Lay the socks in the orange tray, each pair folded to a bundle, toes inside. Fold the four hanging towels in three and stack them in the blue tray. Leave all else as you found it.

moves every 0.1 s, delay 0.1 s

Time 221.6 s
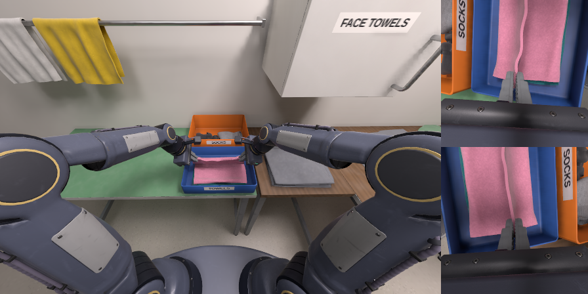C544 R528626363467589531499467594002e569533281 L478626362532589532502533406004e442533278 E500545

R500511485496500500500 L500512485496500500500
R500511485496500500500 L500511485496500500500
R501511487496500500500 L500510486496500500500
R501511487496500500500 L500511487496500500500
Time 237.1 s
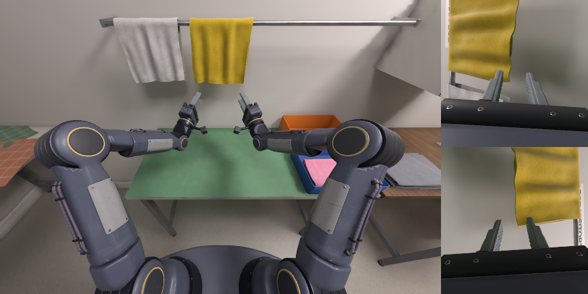C544 R528574414465459584501410456038e577551310 L482574414534459585500590544036e431552309 E500545

R500489512518502501500 L499489512518499500500
R499490511517501501500 L500490511516498500500
R500494507510500500500 L500494506510499500500
R500497501504500500500
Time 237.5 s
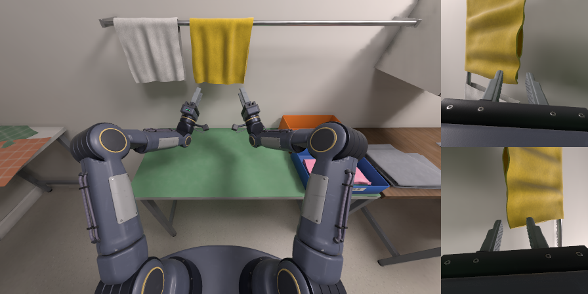C544 R528570420467439572501424436038e574560320 L482570420532439573499577564036e434561319 E500545

L499498498501500500500
hold
hold
hold
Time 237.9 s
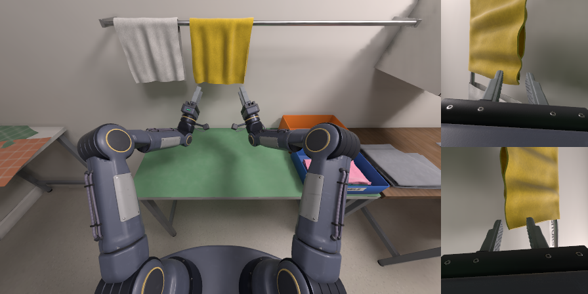C544 R528570420467436570501426433038e574561321 L482570420532437571499574567036e435562320 E500545

R499495507 L500494504
R499491515 L499490510
R499490517 L498489512
R499490514 L499490511
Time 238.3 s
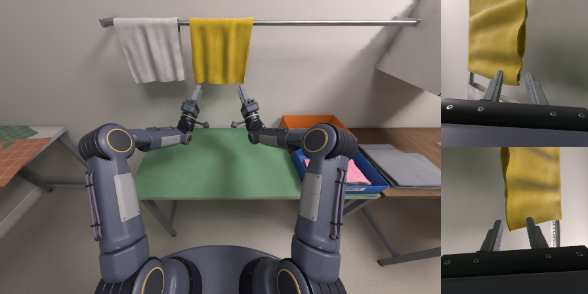C544 R528568424467436570501426433038e573562322 L481568422532437571499574567036e435562321 E500545

R499490511 L500489509
R500491510 L500490508
R501492508 L500492507
R500493506 L500493506
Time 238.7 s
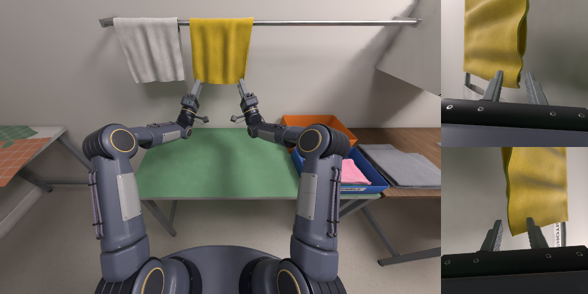C544 R527564429467436570501426433038e571564324 L481564427532437571499574567036e436563321 E500545

R500495502 L500495503
hold
hold
hold
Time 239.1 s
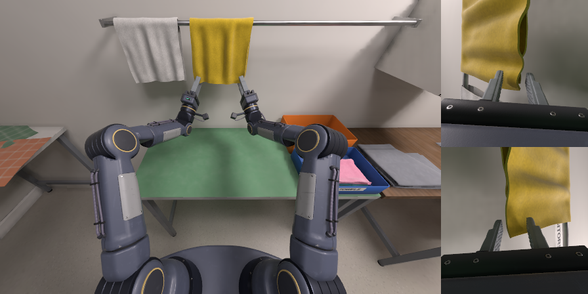C544 R528563431467437570501426433038e570564324 L481562429532437571499574567036e437563322 E500545

R500499499500500500481 L500499499500500499483
hold
hold
hold
hold
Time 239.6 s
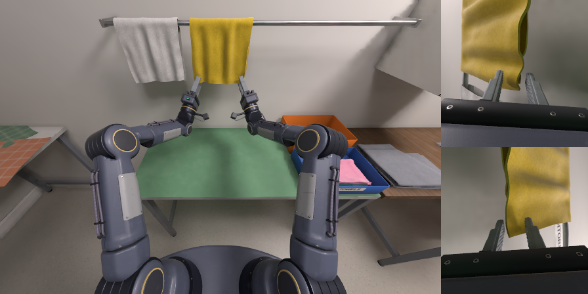C544 R527563431467437570501426433026e570564324 L481562429532437571500575567034e437563322 E500545

L500499499500500501497
L500499499500500501490
hold
L500499498501500500510
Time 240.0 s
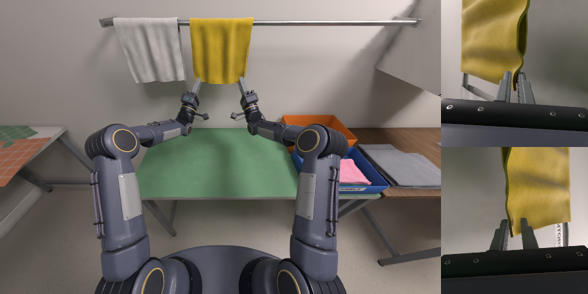C544 R527563431467437570501426433019e570564324 L481562429532437571499575567009e437563322 E500545

hold
L500499499
hold
hold
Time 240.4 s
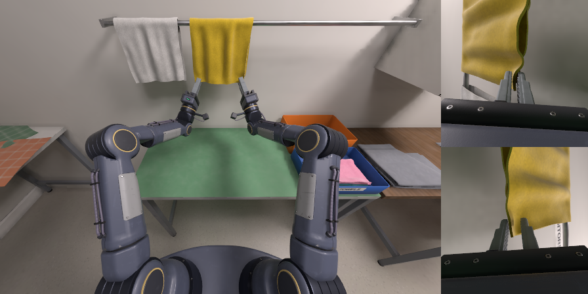C544 R527563431467437570501426433019e570564324 L481562429532437570499574567009e437564322 E500545

hold
R500499499500500500481 L500499499500500499491
L500499499500500499481
L500499499500500500500
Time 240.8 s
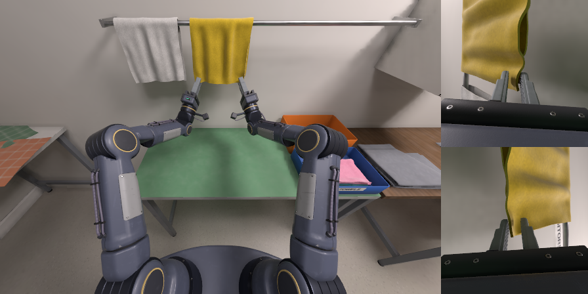C544 R527563431467437570501426433019e570564324 L481562429532436570500574567019e437564322 E500545

hold
hold
hold
hold
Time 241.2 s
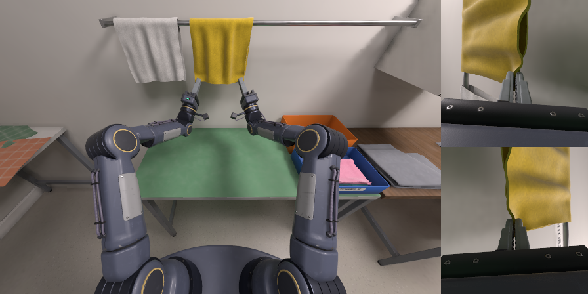C544 R527563431467437570501426433002e570564324 L481562429532437570500574567003e437564322 E500545

hold
hold
hold
R500498498
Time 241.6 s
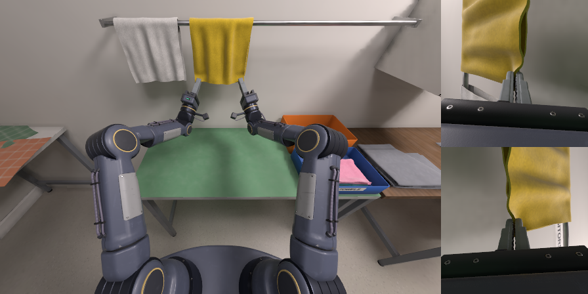C544 R527563431467437570501426433002e570564324 L481562429532437570500574567003e437564322 E500545

hold
hold
R500499499
hold
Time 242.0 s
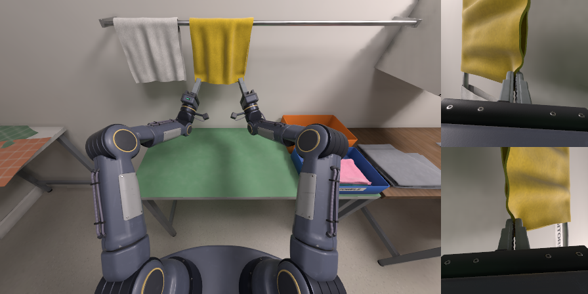C544 R527562431467437570501426433002e570564324 L481562429532437570500574567003e437564322 E500545

hold
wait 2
R500496492494499499500 L500496493494501500500
R501493485489498499500 L499494488488501501500
R501489479486498499500 L499490482486502501500
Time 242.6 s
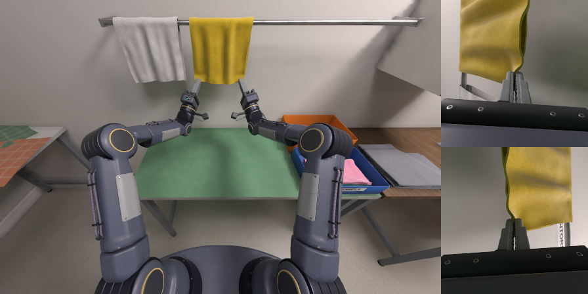C545 R528562429466441573501422437002e571562322 L481562427533440573500578563003e436562320 E500545

R501491480485498499500 L499492482485502501500
R500490480485498498500 L500491482485502501500
R501489478485498498500 L500490480485502502500
R501489477485498499500 L500489478485502502500
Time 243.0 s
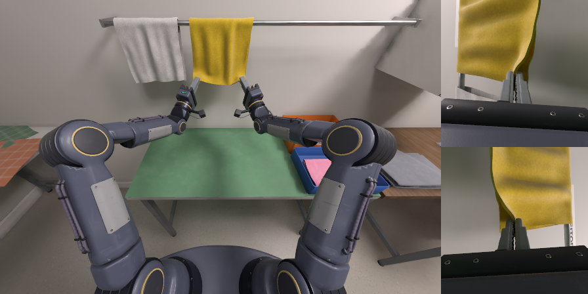C544 R528558421463458583501411455002e575550309 L481558421535458583500589545003e433550308 E500545

R500489476486498499500 L499489477485502501500
R500489474485498499500 L500489476485501500500
R501488472483499499500 L500489474484501500500
R501487470483500500500 L500487471483500500500
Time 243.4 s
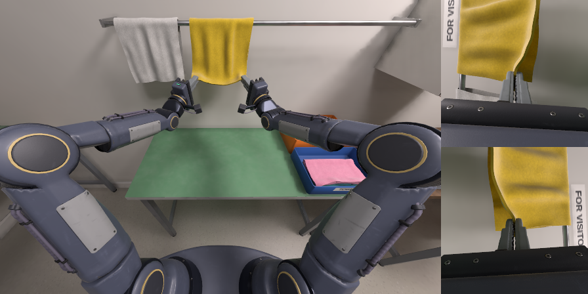C544 R528554412460477589500403475002e579540293 L481554411538477590500597525003e431541293 E500545

R500486469483500500500 L499486469483500501500
R501486469483500500500 L499486469483500501500
R501486468483500500500 L499486468483500500500
R500486469483500500500 L500485468483500500500
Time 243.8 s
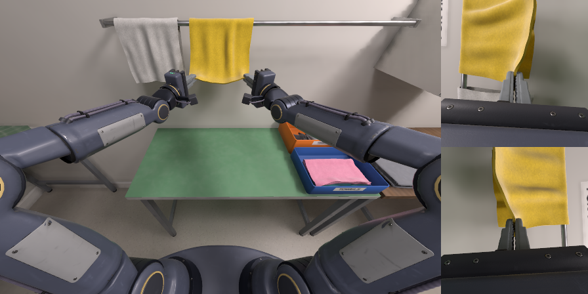C544 R529548399460499592500400499002e582535276 L480549399538499593500600501003e429535275 E500545

R500484468483500500500 L500483468483500500500
R500482469486500499500 L500482469486500500500
R500480471489500499500 L499481471489500500500
R500479472490500500500 L499479471490500500500
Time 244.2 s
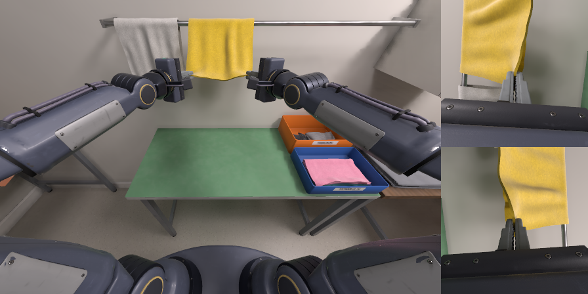C544 R529542387461518590500402520002e584534264 L480542387538518591500598480003e428534262 E500545

R500478472491500500500 L500478472491500500500
R501478472492501500500 L500478473492500501500
R501477472492501499500 L500477473491500501500
R500478473491501500500 L500478472491500500500
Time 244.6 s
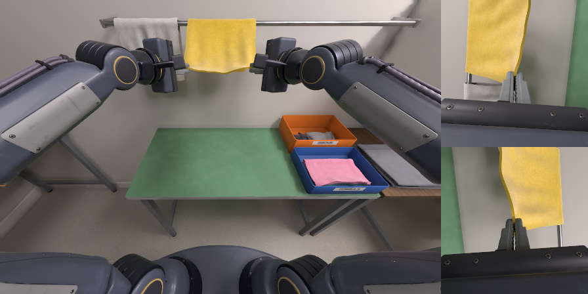C544 R529533375461529587500405532002e586534257 L480533375537530588500595468003e426534255 E500545

R501479473491500500500 L500479472492499500500
R500480472494500500500 L500480473494499500500
R501479471495500499500 L500479472495499500500
R500481473496501499500 L499480472496500500500
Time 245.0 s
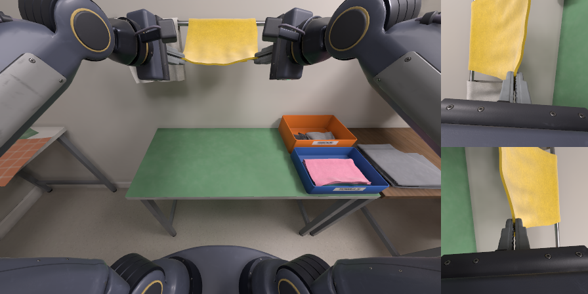C544 R530524364462538584500409541002e586534253 L480524364537538585501591459003e425535252 E500545

R500480473496501500500 L499481472496500500500
R500481472497501500500 L500482472496500501500
R501482471496500500500 L500482472496499501500
R500483472496500500500 L500482472496499500500
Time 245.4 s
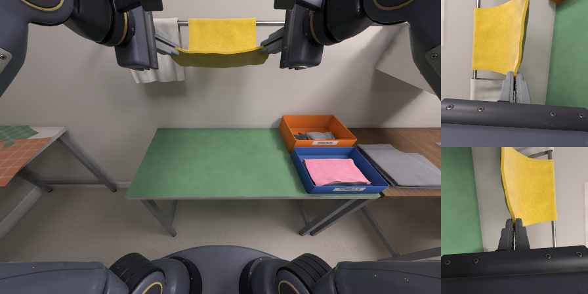C544 R530516353463543583500411546002e587535251 L480517353536543583500589454003e424535250 E500545

R501484474496500500500 L500484474496500500500
R500490484 L500490483
R500496494
hold
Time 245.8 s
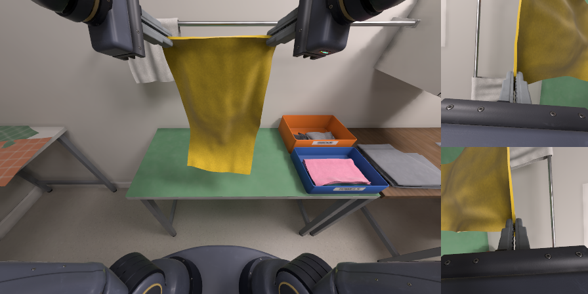C544 R530511345463546581500413550002e588535251 L480511345536547581500587450003e424535250 E500545

hold
hold
hold
hold
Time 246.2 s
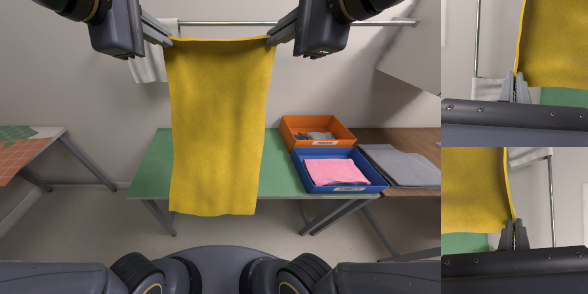C544 R530511345463546581500413550002e588535251 L480511345536547581500587450003e424535250 E500545

R500500500
hold
hold
R500500499
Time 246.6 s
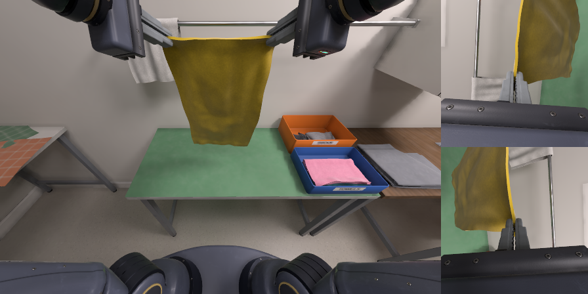C544 R530511345463546581500413550002e588535251 L480511345536547581500587450003e424535250 E500545

hold
hold
hold
hold
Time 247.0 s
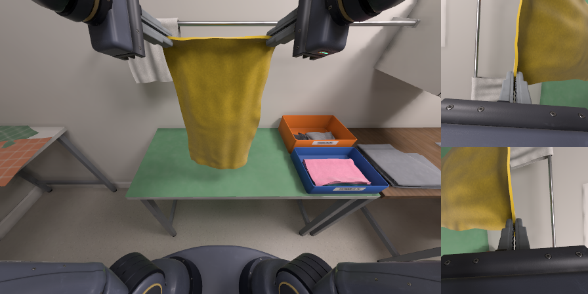C544 R530511345463546581500413550002e588535251 L480511345536547581500587450003e424535250 E500545

hold
hold
hold
hold
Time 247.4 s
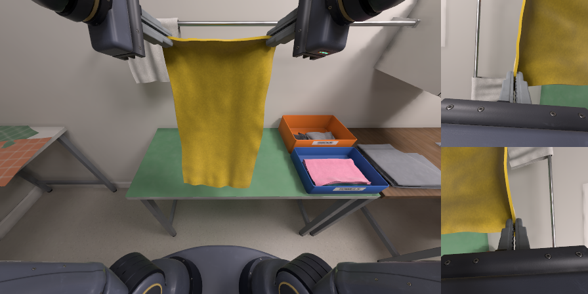C544 R530511345463546581500413550002e588535251 L480511345536547581500587450003e424535250 E500545

hold
hold
B500499500
B500494500
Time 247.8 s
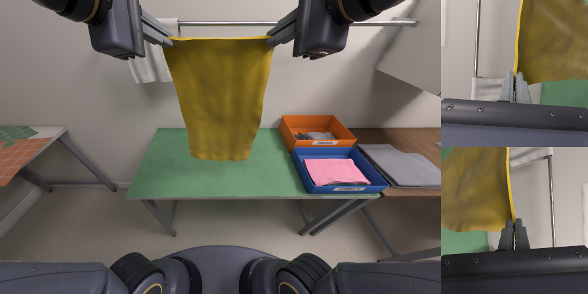C544 R530511345463546581500413550002e588535251 L480511345536547581500587450003e424535250 E500545

B500487500
B500478500
B500470500
B500463500
